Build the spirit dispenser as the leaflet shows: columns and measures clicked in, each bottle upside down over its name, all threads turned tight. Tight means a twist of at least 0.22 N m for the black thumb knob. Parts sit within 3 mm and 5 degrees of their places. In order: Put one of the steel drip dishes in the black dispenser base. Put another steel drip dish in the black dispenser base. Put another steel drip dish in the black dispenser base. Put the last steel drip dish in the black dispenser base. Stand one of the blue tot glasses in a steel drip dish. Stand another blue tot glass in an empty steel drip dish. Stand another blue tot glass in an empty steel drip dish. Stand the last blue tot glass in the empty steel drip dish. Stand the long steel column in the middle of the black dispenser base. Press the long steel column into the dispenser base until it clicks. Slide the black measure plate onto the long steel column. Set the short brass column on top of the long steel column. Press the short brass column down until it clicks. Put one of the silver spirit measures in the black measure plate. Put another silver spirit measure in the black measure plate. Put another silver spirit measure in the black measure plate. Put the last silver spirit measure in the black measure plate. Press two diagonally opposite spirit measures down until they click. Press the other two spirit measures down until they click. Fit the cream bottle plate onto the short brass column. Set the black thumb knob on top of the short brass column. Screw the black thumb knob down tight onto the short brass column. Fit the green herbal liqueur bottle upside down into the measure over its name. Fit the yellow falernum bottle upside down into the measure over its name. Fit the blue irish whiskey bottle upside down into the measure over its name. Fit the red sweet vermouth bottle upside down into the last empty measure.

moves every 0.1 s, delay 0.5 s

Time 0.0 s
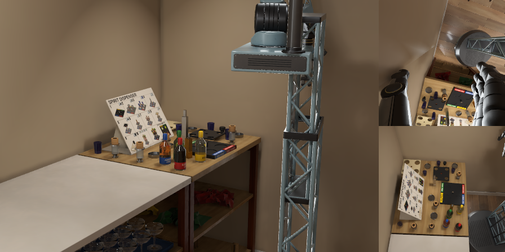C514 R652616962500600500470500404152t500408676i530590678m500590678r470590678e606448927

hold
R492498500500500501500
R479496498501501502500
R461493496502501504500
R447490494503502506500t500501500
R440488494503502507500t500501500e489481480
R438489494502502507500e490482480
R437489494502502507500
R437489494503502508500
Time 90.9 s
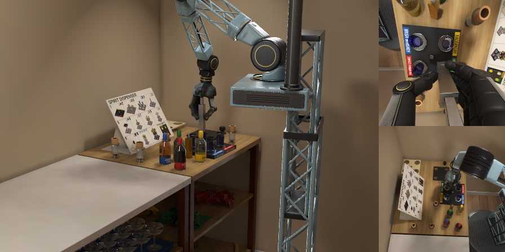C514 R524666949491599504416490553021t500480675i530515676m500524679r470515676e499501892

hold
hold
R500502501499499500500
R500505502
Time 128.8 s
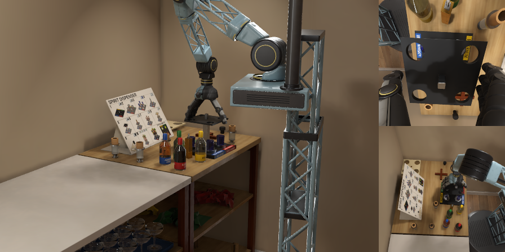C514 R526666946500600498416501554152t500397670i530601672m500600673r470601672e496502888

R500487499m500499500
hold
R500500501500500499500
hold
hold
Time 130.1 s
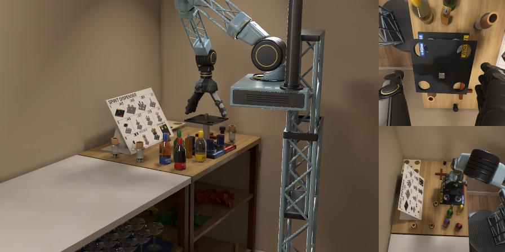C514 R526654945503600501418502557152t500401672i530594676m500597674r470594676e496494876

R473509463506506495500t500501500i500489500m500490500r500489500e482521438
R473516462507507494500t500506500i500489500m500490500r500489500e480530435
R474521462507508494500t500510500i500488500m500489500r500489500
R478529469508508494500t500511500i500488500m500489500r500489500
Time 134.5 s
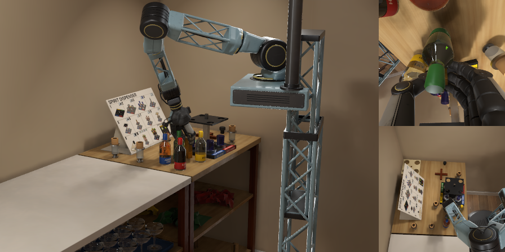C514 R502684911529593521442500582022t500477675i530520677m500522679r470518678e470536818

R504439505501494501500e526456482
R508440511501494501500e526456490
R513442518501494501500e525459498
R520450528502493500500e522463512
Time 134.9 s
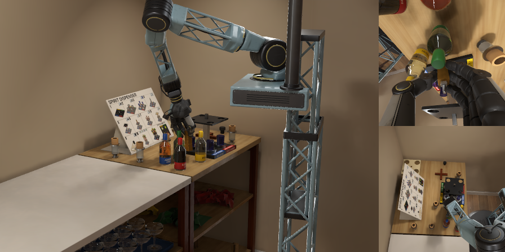C514 R502669911527594523439498579021t500479675i530516676m500524679r470514676e475523814

R526459537502493500500e519465526
R531470544502494500500e515469540
R533479547501495500500e512473549
R531489544502495500500e512477552
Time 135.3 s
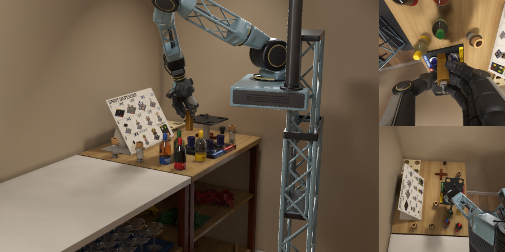C514 R506644916522594526432496573021t500479675i530515676m500524679r470514676e486504810

R526497537502495501500
R517504523502496501500
R508507511501497500500
R501506503501498500500
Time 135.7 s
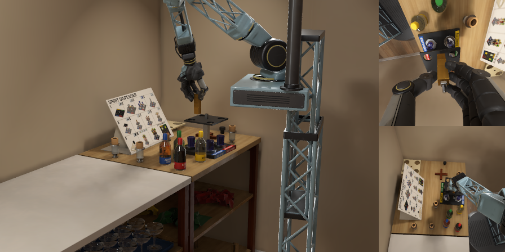C514 R518631933519594530426494566021t500479675i530515676m500524679r470514676e494490826

hold
Ri500499500m500486496r500499500
hold
hold
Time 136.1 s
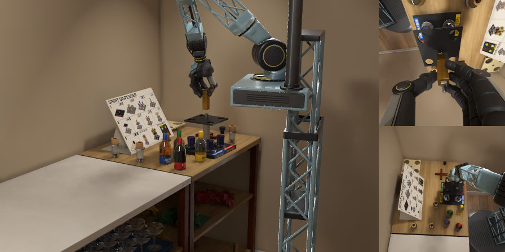C514 R526631944516593533422492562021t500479675i530515676m500524679r470514676e498484841

hold
hold
R502505499500499499500
R502509498
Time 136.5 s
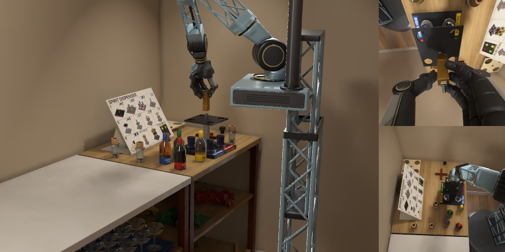C514 R526632944516593533421491561021t500479675i530515676m500524679r470513676e499483844

R502510499
R501508499
R501506499
R500504500
hold
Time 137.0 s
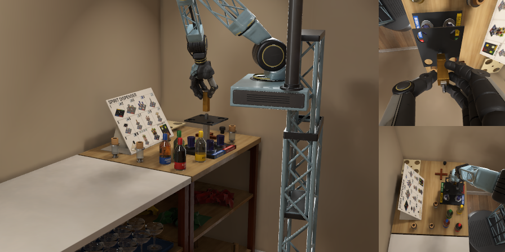C514 R526634944516593533421492561021t500479675i530514676m500523679r470513676e498484845

Rt500508498m500485495
hold
hold
R500507500
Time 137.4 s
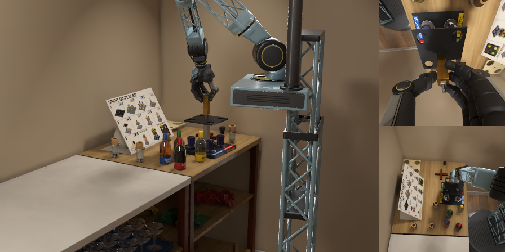C514 R526637943516593534421492561021t500479675i530514676m500523679r470513676e498484847

R499515500501500501500
R499515500e506497522
R500509500e506497516
hold
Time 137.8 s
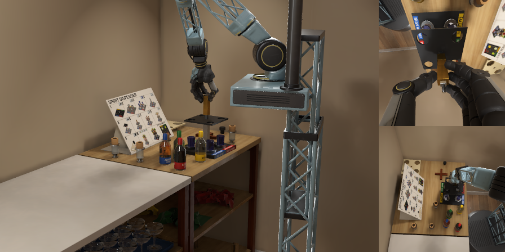C514 R526637943516593534421492560021t500479675i530514676m500523679r470513676e498484848

hold
R500501500
hold
hold
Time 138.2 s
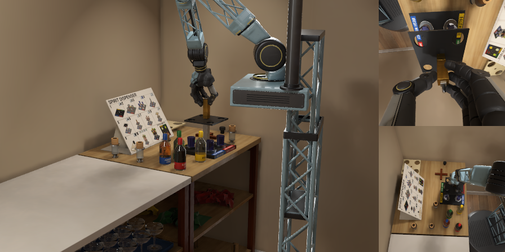C514 R526642944516593534421491561021t500479675i530514676m500523679r470513676e499484854

R500500500
hold
hold
hold
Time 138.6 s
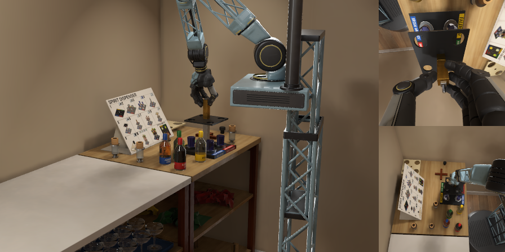C514 R526642944516593534421491560021t500479675i530514676m500523679r470513676e500484855

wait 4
Rt500507498i500499500r500499500
Rt500504499m500493498
Rt500499500i500501500m500500501r500501500
Rm500501500
Rt500499500i500502500r500502500
Rt500499500i500502500m500501499r500502500
Rt500498500i500503500r500503500
Rt500494499i500507500m500505499r500507500
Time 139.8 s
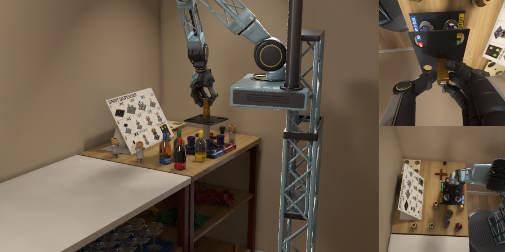C514 R526642943516593534421491560021t500479675i530514676m500524679r470512676e500484855

Rt500494500i500508501m500503499r500510501
Rt500496500i500507501m500501499
Ri500505501m500498499r500506501
R500497501496500501500i500503501m500498500
R501494503490499504500r500502501
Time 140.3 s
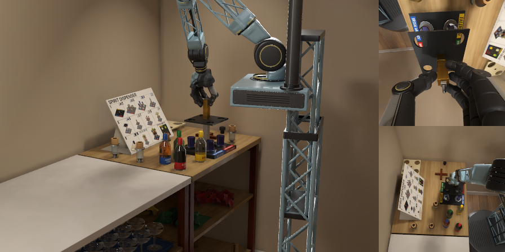C514 R526642944516593534421491560027t500476676i530518676m500526679r470516676e500484856

R501490505484499507500
R503486507480499510500e525486537
R503485507480499510500e524489537
R503487505483500508500e519494532
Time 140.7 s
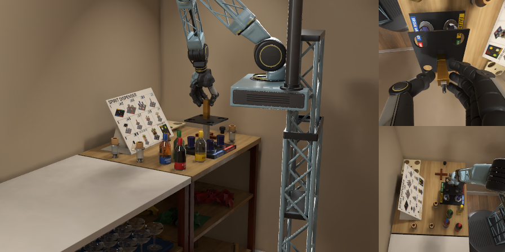C514 R526642943515593534421491560032t500472675i530524677m500527678r470524677e500484856

R501492503489500505500e511498521
Re505499510
hold
hold
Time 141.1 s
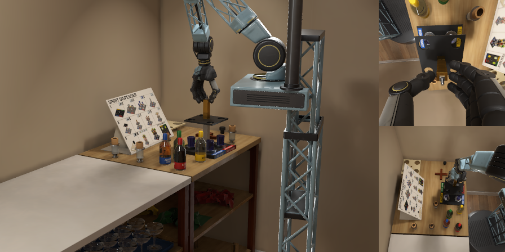C514 R526637945503600509420497560031t500472675i530525678m500526678r470526678e508479868

Rm500499500
Rt500503500i500497500m500496500r500496500
Rt500504500i500496500m500495500r500495500
Ri500496500m500495500r500495500
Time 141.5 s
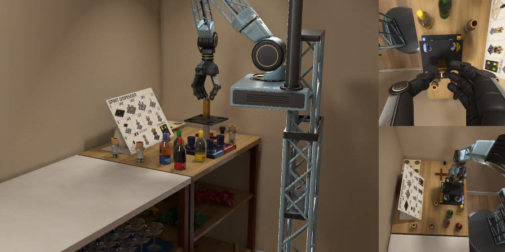C514 R526635946499600500420499560031t500472675i530525678m500526678r470526678e511478873

Rt500504500i500496500m500494500r500495500
Rt500504500i500496500m500496500
hold
Rt500507498i500497499m500496499r500496499
R500502500t500500501i500499500m500499500r500499500
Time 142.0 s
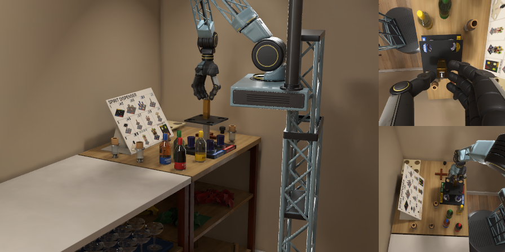C514 R526635946499600500420499560023t500475675i530522678m500522678r470522678e511478873

R500505500t500502499i500499499m500498499r500498499
R500507500t500508498i500495499m500496499r500495499
R501508499t500500501i500500501m500502501r500501500
R501510499t500499501i500502501r500501501
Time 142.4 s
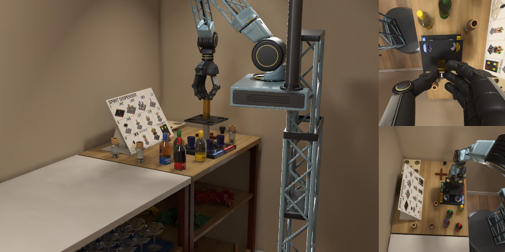C514 R526635946499600500420499560015t500479675i530519678m500518678r470518678e511478873

R500512499t500502499i500501500m500500501r500501500
R500513499t500505498i500499499m500499501r500498499
R500514499i500498499r500497499
Rt500507498i500497499m500497501r500496499
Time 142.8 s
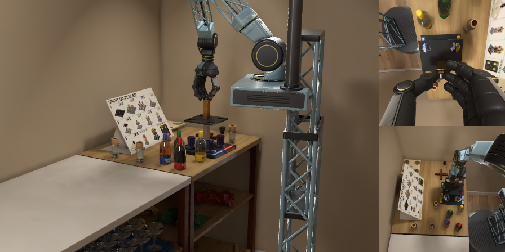C514 R526636946498600500420499561011t500481675i530516677m500516676r470515677e511479874

R500514499t500511497i500495499m500494501r500495499
R500515499t500513495i500495498m500493500r500495498
Rt500513496
Rt500511496r500499499
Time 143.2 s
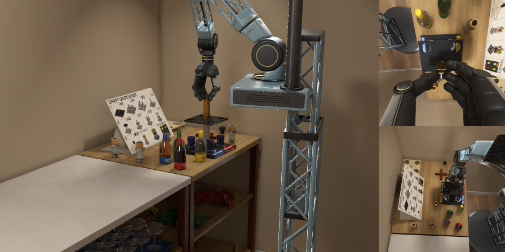C514 R526637946498600500420498561012t500482674i530517677m500517675r470515677e511479875

Rt500510497m500493501
hold
R499501501500500500500t500509497i500501501r500501501
R499496501499500499500t500506498i500503501m500496502r500504501
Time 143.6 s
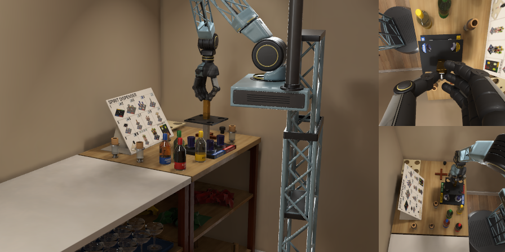C514 R526637946498600500420498561011t500483674i530512676m500517675r470510676e511479875

R500490501t500494501i500512503m500506502r500513503
R507484507499502499500t500481502i500520502m500517501r500522502
R518480518499506499500t500478503i500521502m500519501r500522502
R528496526499509499500t500482502e502506522
R531520530500508500500
R532537531500507500500
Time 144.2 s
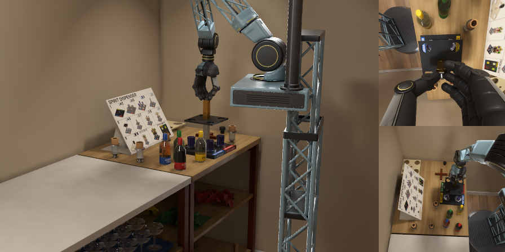C514 R526636946498600500420499561008t500485673i530513676m500516677r470512676e511479873

R535543532500508499500
R536545533500508499500
R536546533500508500500e508538560
R535546532500508500500
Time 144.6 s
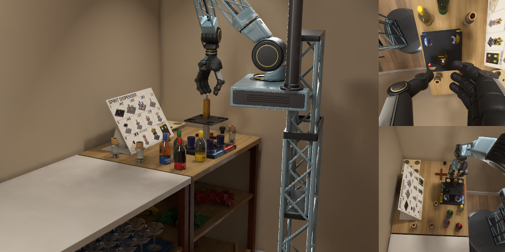C514 R533630952499600499425500566043t500467676i530533678m500533678r470533678e512478876

R532546529501507500500
R524542522501506500500
R514532513501505500500
R506521505501504500500
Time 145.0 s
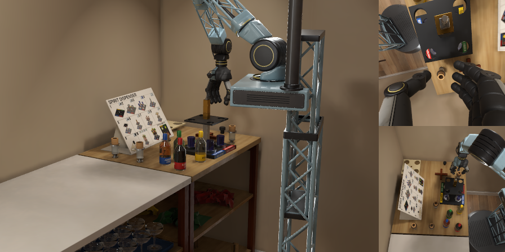C514 R549650967500600498434501575049t500462676i530535678m500535678r470535678e512497905

R501510500
hold
R500499500
hold
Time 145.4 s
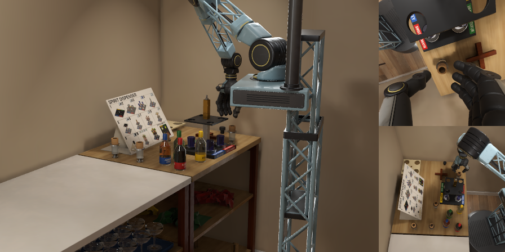C514 R561668978500600497442502581049t500462676i530535678m500535678r470535678e515512922

hold
hold
R502509500501500501500e508502508
R503519500e510508514
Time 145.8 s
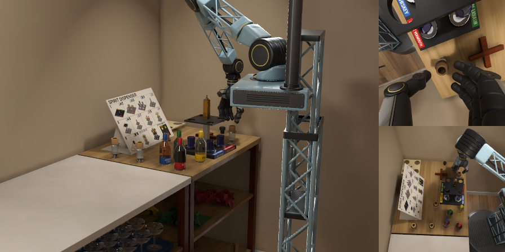C514 R561672979500600498444502583049t500462676i530535678m500535678r470535678e515514923

R503525501e508514515
R501525501e504517513
R500520499e502514510
R500513500501500501500e501509507
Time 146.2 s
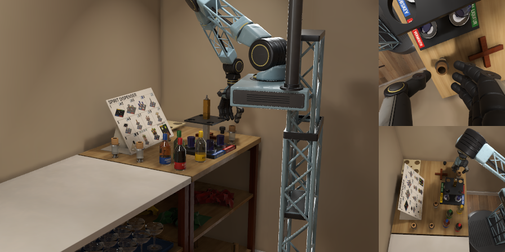C514 R561673979499600499444501583049t500462676i530535678m500535678r470535678e516514924

R500506500e501503503
Re501501501
R500500500
hold
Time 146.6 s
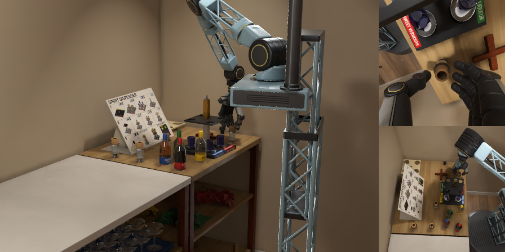C514 R562682979499600499444501583049t500462676i530535678m500535678r470535678e518518929

Rt500502500i500498500m500498500r500498500
Rt500506500i500495500m500495500r500494500
Rt500509500i500491500m500491500r500491500
Rt500511500i500489500m500489500r500489500
Rt500505500i500497500m500497500r500498500
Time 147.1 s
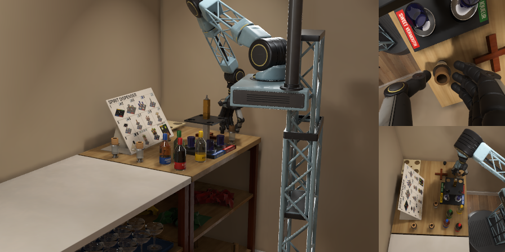C514 R562684979498600500444499583049t500462676i530535678m500535678r470535678e519521931

Rt500504499i500498499m500498499r500498499
Rt500506498i500498499m500497499r500497499
Rt500505498m500497499
R500498499t500503499r500498500
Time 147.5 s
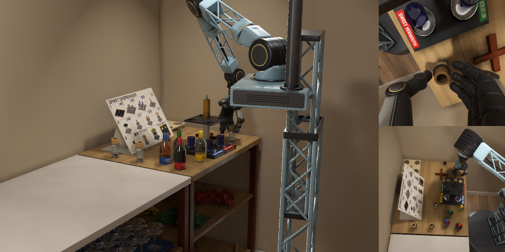C514 R562684979498600500444499583041t500466676i530531678m500531678r470531678e519521931

R499486499500499500500m500496499r500499500
R497472499500498500500
R492455498500496500500t500503499i500499500r500499500
R486445495500494501500t500504499m500495499e496458467
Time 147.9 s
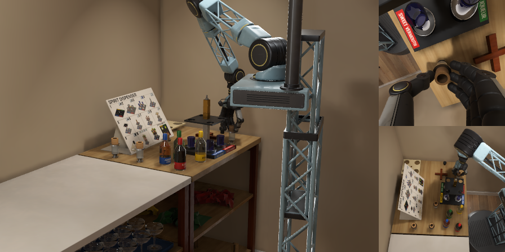C514 R562684979498600500444499583031t500473676i530526678m500527678r470526678e519521931

R478442492501493501500t500505499i500498500r500499500e495455460
R472444489501493500500m500494499r500498500e492459455
R464449487500494500500t500506498r500498499e489464452
R459453485500494500500t500506498i500498499m500492498r500498499
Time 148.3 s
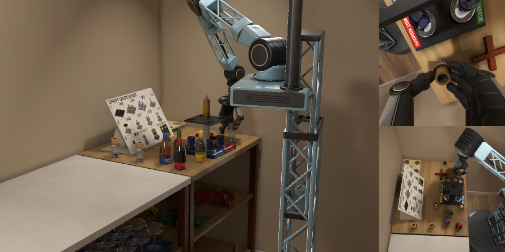C514 R562679979498600500443499582030t500474675i530524677m500527678r470523677e518517928

R455458483500494500500
R452464483500494500500t500507499i500498500m500491498r500498500
R451478482500492501500e491485463
R456493484501491501500i500499500e494492475
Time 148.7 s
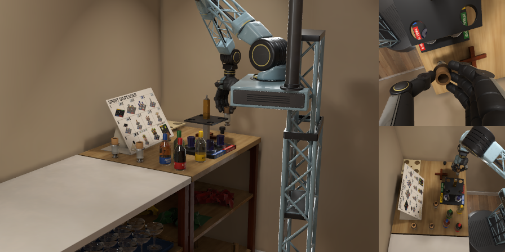C514 R552653975497600501434497575029t500475675i530522677m500527678r470522677e515495907

R473507490501493501500t500507498i500498500m500489497r500499500
R488515496500495501500m500488497r500498500
R497512499
hold
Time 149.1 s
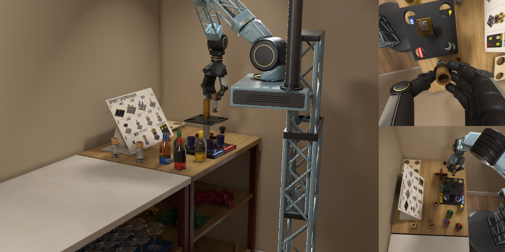C514 R533637968496600502428496569028t500476675i530521677m500527678r470520677e510486887

hold
hold
hold
hold
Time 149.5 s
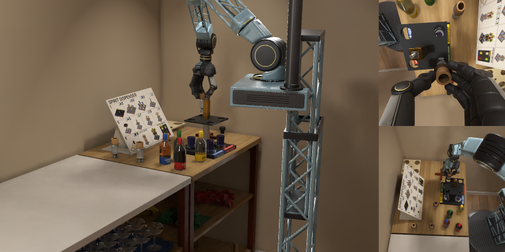C514 R523640964495600502422495562028t500476675i530519677m500528679r470518677e508487886

hold
R502510501500500501500
R503522502499500502500
R503530502
